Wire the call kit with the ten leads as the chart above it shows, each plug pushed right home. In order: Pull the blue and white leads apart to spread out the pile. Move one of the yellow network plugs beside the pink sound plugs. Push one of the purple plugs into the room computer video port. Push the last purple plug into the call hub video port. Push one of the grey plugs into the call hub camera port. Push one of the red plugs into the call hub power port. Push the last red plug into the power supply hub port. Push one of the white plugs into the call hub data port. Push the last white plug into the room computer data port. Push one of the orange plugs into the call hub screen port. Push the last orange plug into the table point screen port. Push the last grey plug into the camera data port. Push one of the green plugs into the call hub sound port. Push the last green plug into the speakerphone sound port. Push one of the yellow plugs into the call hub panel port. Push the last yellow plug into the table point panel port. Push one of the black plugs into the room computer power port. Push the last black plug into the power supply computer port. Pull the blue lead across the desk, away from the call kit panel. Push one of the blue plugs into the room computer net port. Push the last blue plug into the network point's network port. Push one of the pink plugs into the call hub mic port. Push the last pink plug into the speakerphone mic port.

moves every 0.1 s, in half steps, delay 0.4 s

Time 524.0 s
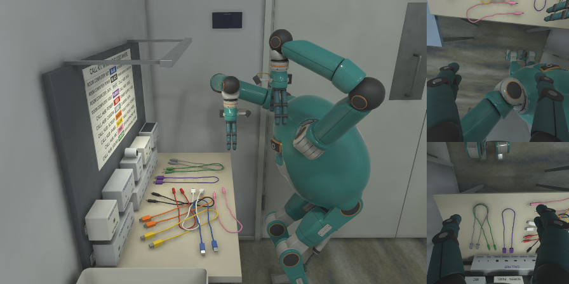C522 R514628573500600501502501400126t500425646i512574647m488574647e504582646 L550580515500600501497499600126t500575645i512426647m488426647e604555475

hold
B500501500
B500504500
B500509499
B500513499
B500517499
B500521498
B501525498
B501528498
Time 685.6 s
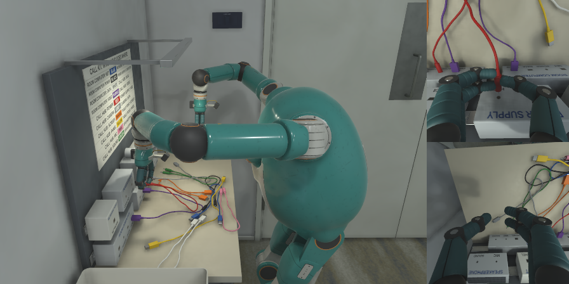C522 R482624596497600501499501400023t500480646i512519646m488519647e533569651 L438637492493600501492500400003t500511628i512490630m488490630e483572430

L490500500
L492500500
hold
hold
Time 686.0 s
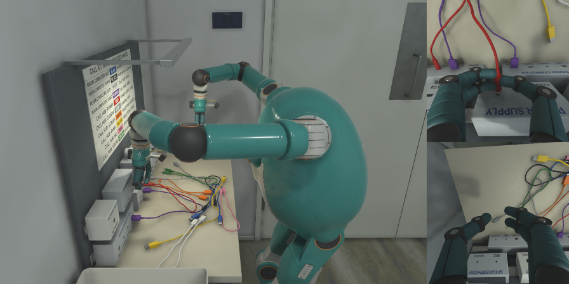C522 R482624596497600501499501400023t500480646i512519646m488519647e533569651 L435637491493600501492500400003t500511628i512490630m488490630e482572431

L490500500
L484498498
L478498498
L476498498
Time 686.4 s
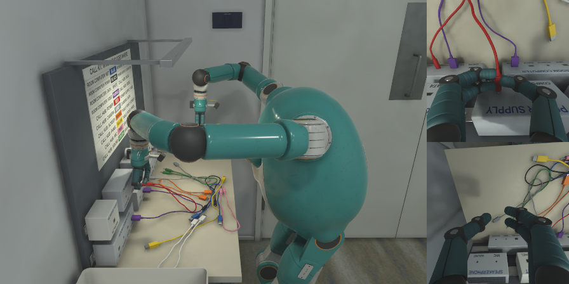C522 R482624596497600501499501400023t500480646i512519646m488519647e533569651 L435637492493600501492500400003t500511628i512490630m488490630e482572432

L478498498
hold
hold
L494500498
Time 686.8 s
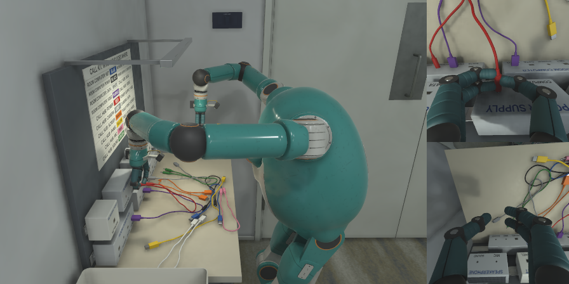C522 R482624596497600501499501400023t500480646i512519646m488519647e533569651 L433637492493600501492500400003t500511628i512490630m488491630e482573432

L502500500
L502502500
L502502500
hold
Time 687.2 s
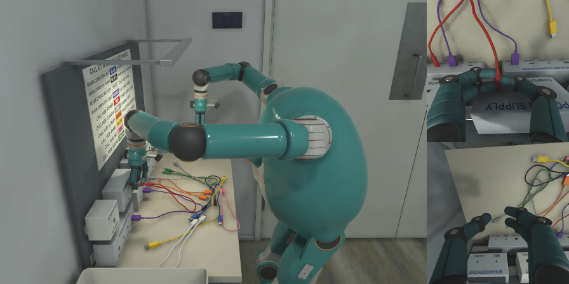C522 R482624596497600501499501400023t500480646i512519646m488519647e533569651 L433637492493600501492500400003t500511628i512490630m488491630e481573433

hold
Li500517490m500517490
Lt500486491i500511493m500512493
Lt500498497i500501498m500501498
Lt500506501i500493500m500494500
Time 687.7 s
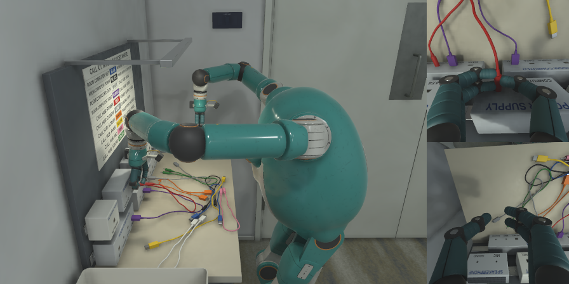C522 R482624596497600501499501400023t500480646i512519646m488519647e533569651 L433637492493600501492500400003t500511628i512490630m488491630e482573432

Lt500507501i500492500m500493500
Lt500507502i500493501m500493501
Lt500504501i500497501m500496501
Lt500501500m500499500
hold
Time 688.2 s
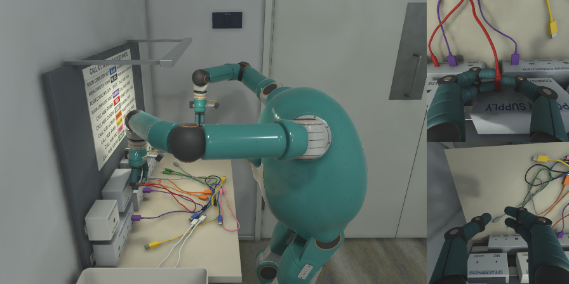C522 R482624596497600501499501400023t500480646i512519646m488519647e533569651 L433637492493600501492500400007t500513628i512488630m488488630e482573432

Lt500499500i500501500
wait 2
L514476500e506478492
L532452500500498500500
L552442496
L568452491500496498500
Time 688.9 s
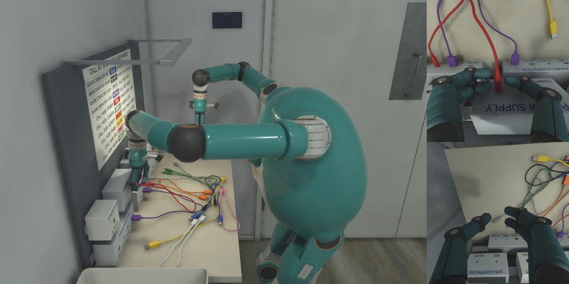C522 R482624596497600501499501400023t500480646i512519646m488519647e533569651 L433637492493600501492500400018t500518629i512483631m488483630e482573432

L580468485500496496500
L586488481500496496500
L590498479500496496500e526484456
L592498481500496496500e526482460
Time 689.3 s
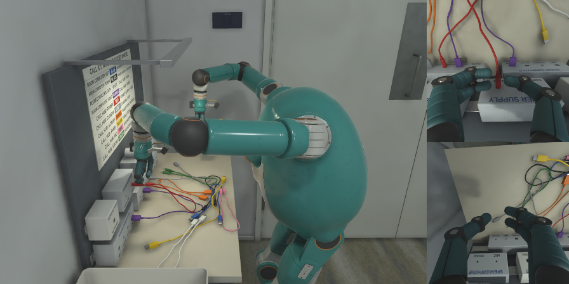C522 R482624596497600501499501400023t500480646i512519646m488519647e533569651 L439629491493600501493500400018t500518630i512483631m488483630e484567429

L590496481500496496500e526486464
L586496481500496496500e526488466
L574498483500496496500e522490474
L558500488500496496500
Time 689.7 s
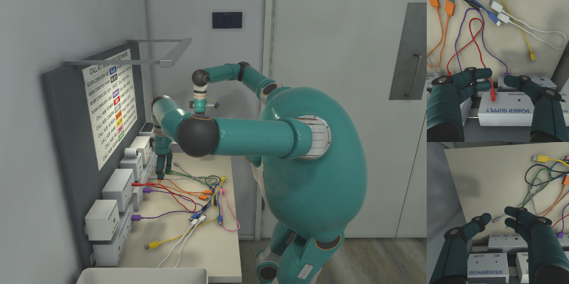C522 R482624596497600501499501400023t500480646i512519646m488519647e533569651 L457625488494600500496500400018t500518630i512483631m488483630e489563419

L532498492
hold
L500500500
hold
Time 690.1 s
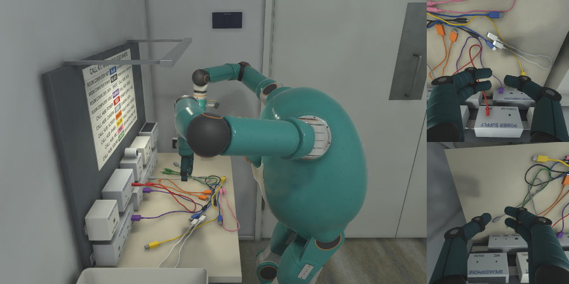C522 R482624595497600501499501400023t500480646i512519646m488519647e533569651 L476624484496600500499500400018t500518630i512483631m488483630e494560412

L500500500i500499500
Lt500506506i500493506m500494506
Lt500524516i500476516m500477516
Lt500542517i500457517m500457517
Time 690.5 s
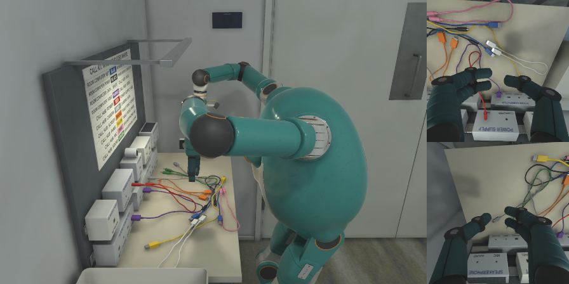C522 R482624596497600501499501400023t500480646i512519646m488519647e533569651 L480624483497600500500500400018t500518630i512483631m488483630e496560410

Lt500544509i500453508m500452508
Lt500532500
Lt500518497i500484497
hold
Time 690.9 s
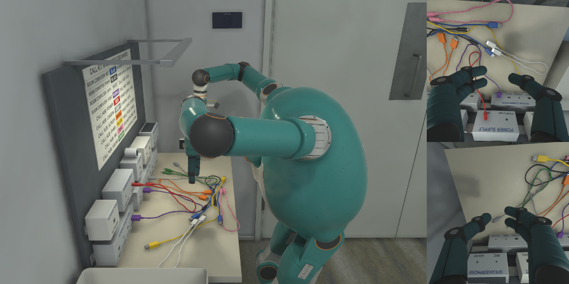C522 R482624596497600501499501400023t500480646i512519646m488519647e533569651 L480624483497600500500500400048t500533642i512468643m488468643e496560410

hold
Li500499500m500499500
L496500500500504500500t500490500i500508500m500508500
L488496500500510500500t500487500i500513500m500512500
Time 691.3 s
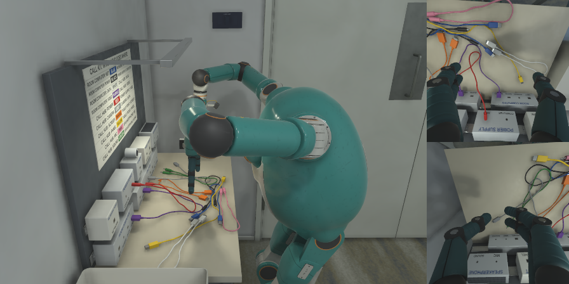C522 R482624596497600501499501400023t500480646i512519646m488519647e533569651 L480624483497600500500500400126t500573646i512428647m488428647e496560410

L486502500500522500500t500488500i500511500m500511500
L494520500500542500500t500492500i500511500m500511500
L500534500500556500500t500494500i500511500m500511500
L502538500500562500500t500495500i500511500m500511500
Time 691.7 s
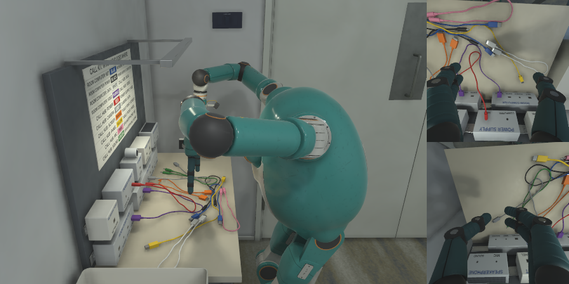C522 R482624596497600501499501400023t500480646i512519646m488519647e533569651 L479624483497600500498500400120t500569646i512432647m488432647e496560410

L502538500500564500500t500494500i500511500m500511500
L502538502500562500500t500493500i500511500m500511500e496518500
L502536502500562500500t500492500i500512500m500511500
L502536500500562500500t500492500i500512500m500511500
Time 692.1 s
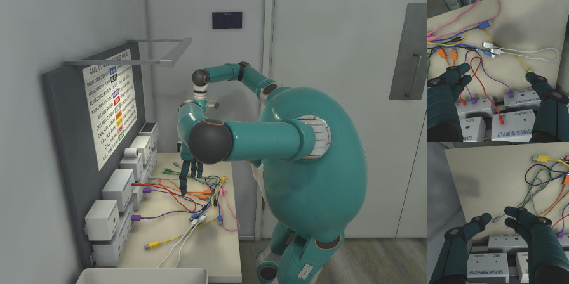C522 R482624596497600501499501400023t500480646i512519646m488519647e533569651 L478628483497600501466500406094t500558646i512446647m488446647e495563410

L504538498500562500500t500491500i500512500m500512500
L502538500500562500500t500491500i500512500m500512500
L502538500500562500500t500492500i500512500m500512500
L502538500500562500500t500489500i500512500m500512500
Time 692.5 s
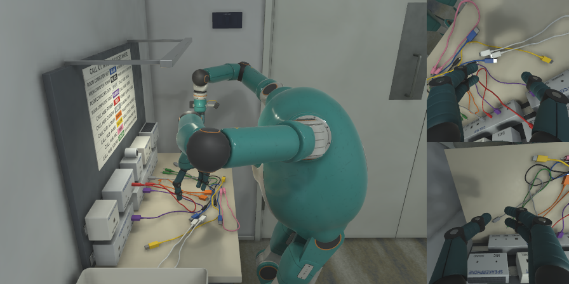C522 R482624596497600501499501400023t500480646i512519646m488519647e533569651 L478637483499600502427501432073t500550646i512460647m488459647e494568410

L502536500500562500500t500488500i500506500m500506500
L502536500500562500500t500487500i500504500m500505500e496514504
L500536500500562502500t500490500m500501500
L500538500500562502500t500492498i500508498m500508498
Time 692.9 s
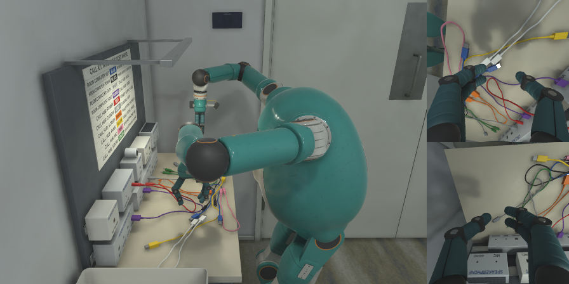C522 R482624596497600501499501400023t500480646i512519646m488519647e533569651 L479645483500600503404501471048t500539646i512474647m488474647e493573409

L500532500500550500500t500497500i500501500m500501500
L500516500500526500500t500492498i500505499m500505499
Lt500498500i500497500m500498500
Lm500498500
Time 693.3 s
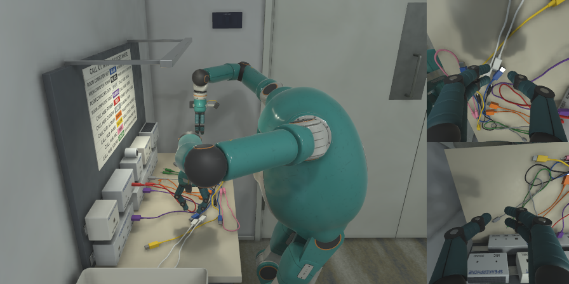C522 R482624596497600501499501400023t500480646i512519646m488519647e533569651 L479653483501600503402501517028t500525646i512480647m488479647e492577410

L500498500500500500500t500502501
L500500500
L500500500
hold
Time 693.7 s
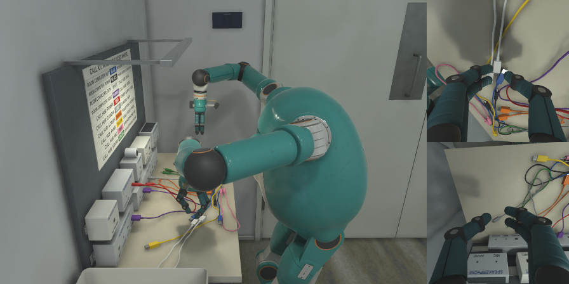C522 R482624596497600501499501400023t500480646i512519646m488519647e533569651 L479656483502600503406501534020t500519645i512482646m488482646e492580411

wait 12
L488508486500504500500
L476518472500506500500
L472526468500506500500
L474530472500506500500
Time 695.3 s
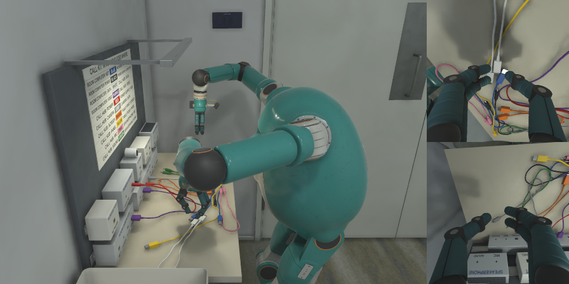C522 R482624596497600501499501400023t500480646i512519646m488519647e533569651 L479656483502600503406501534024t500521646i512480646m488481646e492580411

L484532482
L492530494
L492520502
L488508506
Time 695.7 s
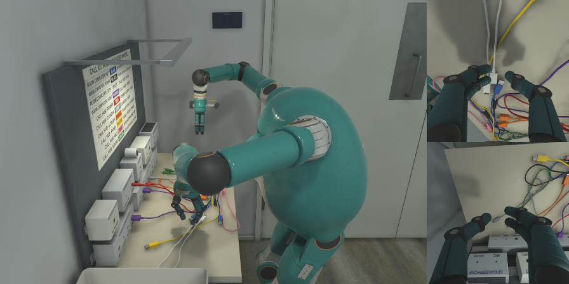C522 R482624595497600501499501400023t500480646i512519646m488519647e533569651 L475660478502600503407501538024t500521646i512480646m488481646e494581408

L484502506i500501501
L484500506
L494490504500500502500
L506478502i500504500
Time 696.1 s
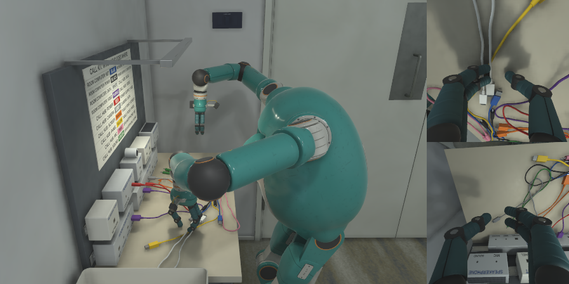C522 R482624596497600501499501400023t500480646i512519646m488519647e533569651 L472665476503600503408502539024t500521646i512479646m488480646e494584408

L516472512i500502500
L520472526
L518478534
L514482534
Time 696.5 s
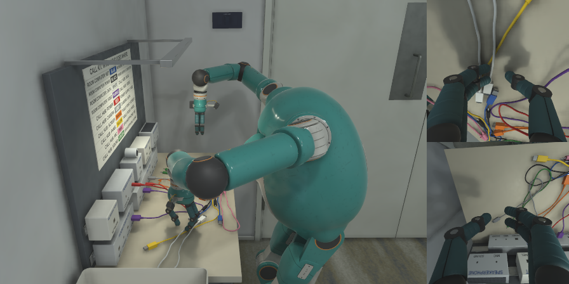C522 R482624596497600501499501400023t500480646i512519646m488519647e533569651 L471663477502600502408501539024t500521646i512480647m488480646e493584409

L510490522i500499500
hold
hold
hold
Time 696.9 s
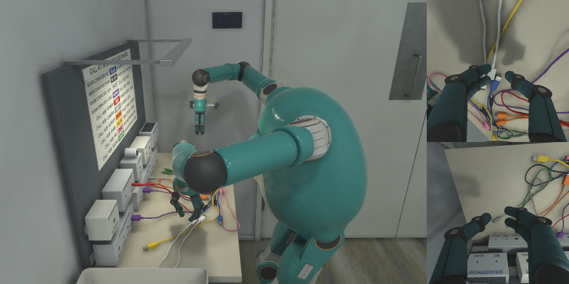C522 R482624596497600501499501400023t500480646i512519646m488519647e533569651 L474658483502600502408501539023t500521646i512481647m488480646e492582411

hold
L494506500498510502500e494494508
L490512500494520502500
L490516502492524504500
L494516502494524504500
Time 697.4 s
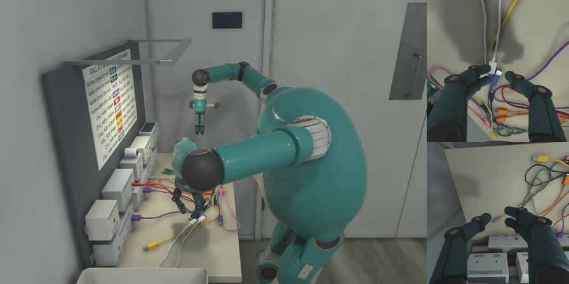C522 R482624596497600501499501400023t500480646i512519646m488519647e533569651 L475657485502600502408501539024t500521646i512480647m488480646e490581413

L496520502496514502500
L498522498
L494516492
L490506484
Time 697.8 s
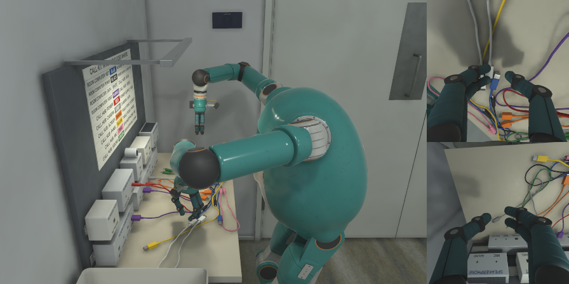C522 R482624596497600501499501400023t500480646i512519646m488519647e533569651 L474660485500600498414501551024t500521646i512480647m488480646e489581415

L486502478
L482502480m500499501
L478502488
L478500494
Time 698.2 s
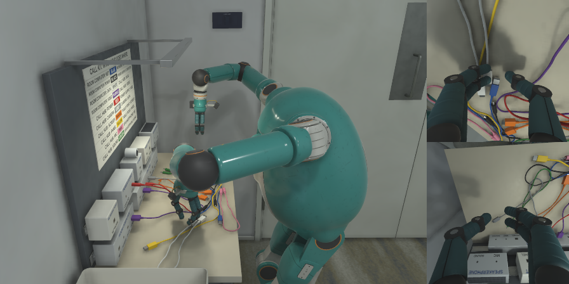C522 R482624596497600501499501400023t500480646i512519646m488519647e533569651 L472663484499600497416501555024t500521646i512480647m488481646e488583416

L488486496502502500500m500499501
L500470498506502498500
L518470494506500496500
L532480490506500496500
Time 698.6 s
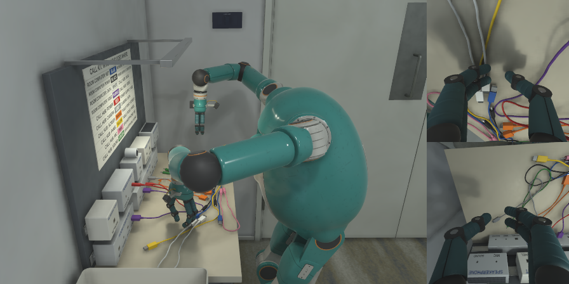C522 R482624596497600501499501400023t500480646i512519646m488519647e533569651 L469663481500600497416501554024t500521646i512480647m488480646e489583414

L524490492
L508496496502500498500
hold
L500500500
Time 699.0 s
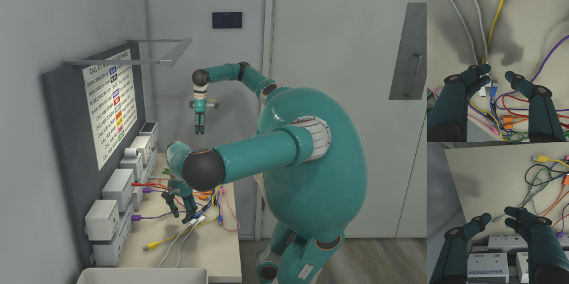C522 R482624596497600501499501400023t500480646i512519646m488519647e533569651 L470658480502600501417501555024t500521646i512480647m488480647e491581412

hold
hold
hold
L502512522494500504500
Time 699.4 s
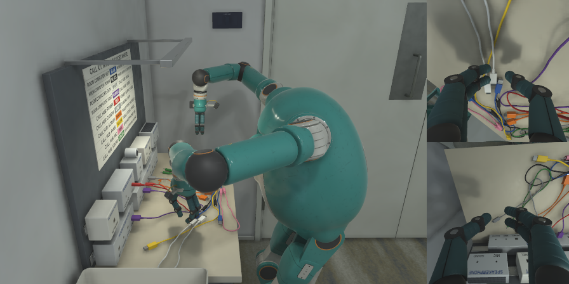C522 R482624596497600501499501400023t500480646i512519646m488519647e533569651 L472657479503600502417501555024t500521646i512480647m488480647e493580409

L504522538490502508500
L504530532492502506500
L502530514
L502522502
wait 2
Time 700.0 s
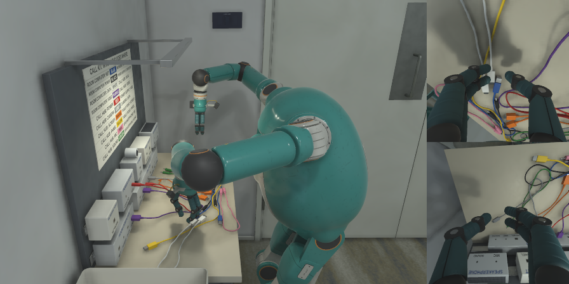C522 R482624595497600501499501400023t500480646i512519646m488519647e533569651 L473660483500600499417501556024t500521646i512480647m488480647e489582414

hold
L498506500
hold
Lm500498502
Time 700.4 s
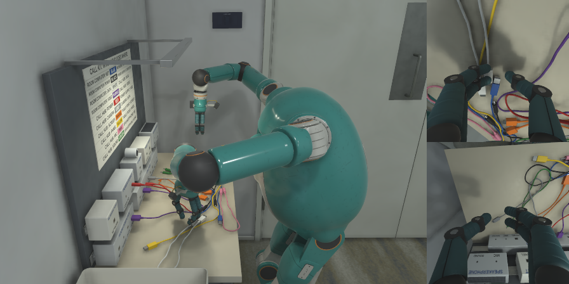C522 R482624595497600501499501400023t500480646i512519646m488519647e533569651 L473663484499600497417501556023t500521646i512480647m488482646e488584416

hold
L500504498
L504490492498500496500m500497502
L510476484496500492500
L516478472496500490500m500499501
L526492462496498488500m500501499e518484474
L530504458e522490470
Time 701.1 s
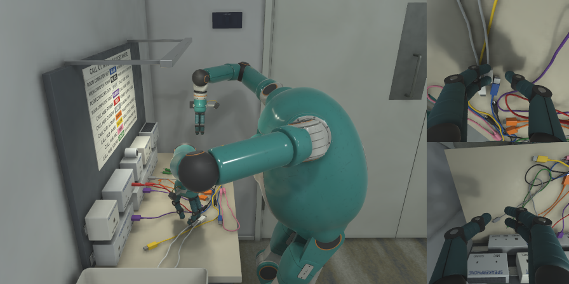C522 R482624596497600501499501400023t500480646i512519646m488519647e533570651 L474663484500600497417502556023t500521646i512480647m488481646e488584416

L526510462498500496500e522496470
L518526476e512510482
L506532492500500498500
L510522500
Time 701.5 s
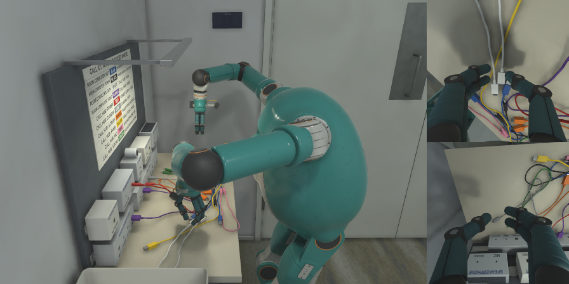C522 R482624596497600501499501400023t500480646i512519646m488519647e533569651 L478660478508600494417509555024t500521646i512480647m488480647e490581413

L518506500
L524504504
L522504510
L520502516
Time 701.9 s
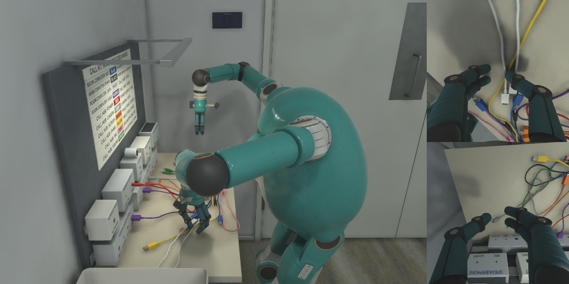C522 R482624596497600501499501400023t500480646i512519646m488519647e533569651 L481665474509599494417511555023t500521645i512480647m488480647e493582409

L520502518
L518502518
L518500518
L512484512504500502500t500502501
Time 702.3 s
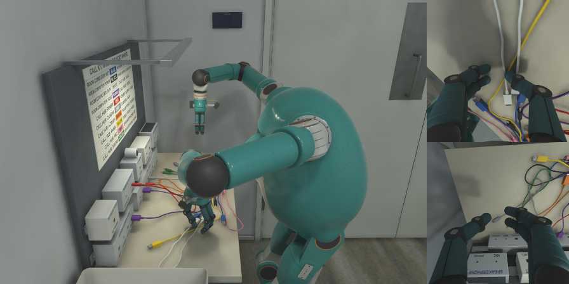C522 R482624595497600501499501400023t500480646i512519646m488519647e533569651 L485665475509599494417511555023t500520645i512480647m488480647e493583409

L500468506506500504500
L478466510506500506500t500501500
L460476516508500506500
L452484520508500506500t500499500
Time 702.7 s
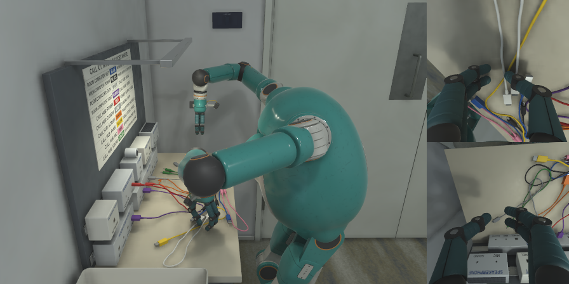C522 R482624596497600501499501400023t500480646i512519646m488519647e533569651 L489664478509599494417511555023t500520645i512480647m488480647e491584411

L454488518506500504500
L474494512504500502500
hold
hold
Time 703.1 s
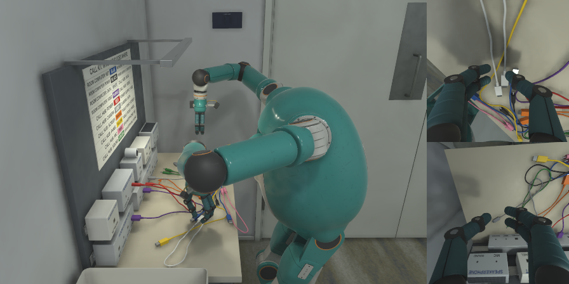C522 R482624596497600501499501400023t500480646i512519646m488519647e533569651 L483658481504600500417504555025t500522646i512480647m488480647e492581410

hold
hold
L500468500
L500432500e506456496
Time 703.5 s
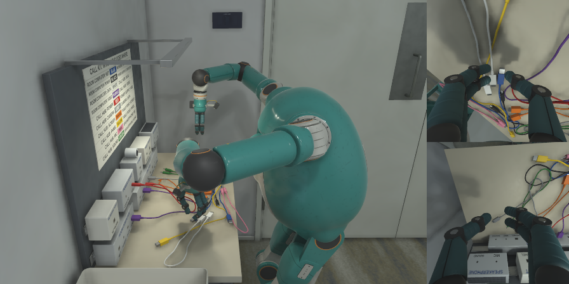C522 R482624596497600501499501400023t500480646i512519646m488519647e533569651 L478657483503600502417501556024t500521646i512480647m488480647e491581412

L498408500500496502500e510442494
L500400500500494500500e510444498
L502396504500492500500e510444500
L506404516500492500500e504448510
L516446544500492500500
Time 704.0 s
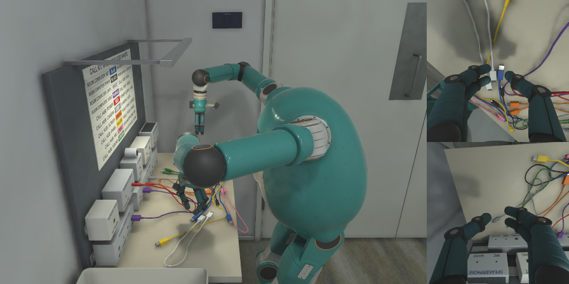C522 R482624595497600501499501400023t500480646i512519646m488519647e533569651 L478650483503600502417501555024t500521646i512480647m488480647e492576411

L527498566500492498500
L534550552500494498500
L536582522500494500500
L538598504500492500500e486550508
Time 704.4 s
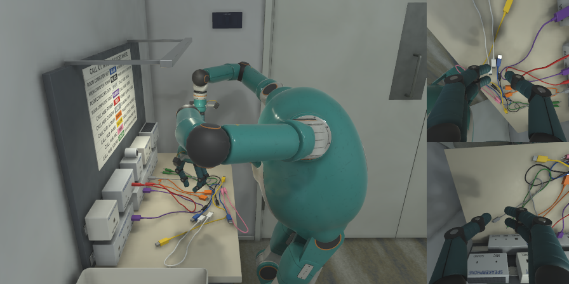C522 R482624595497600501499501400023t500480646i512519646m488519647e533569651 L479628485502600503414500551024t500521646i512480647m488480647e494564411

L538596500502492500500e490550506
L534582500502494500500
L528566500500496500500
L516536500500498500500
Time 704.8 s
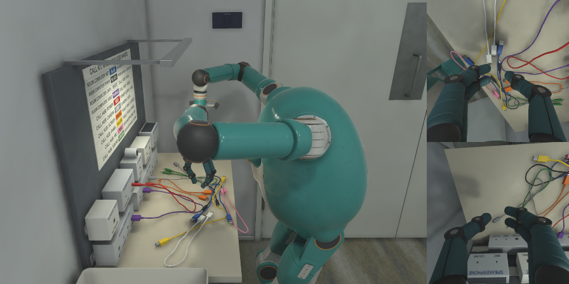C522 R482624596497600501499501400023t500480646i512519646m488519647e533569651 L485636494502600502411501546024t500521646i512480647m488480647e488568420

L506512500
L500502500
hold
hold
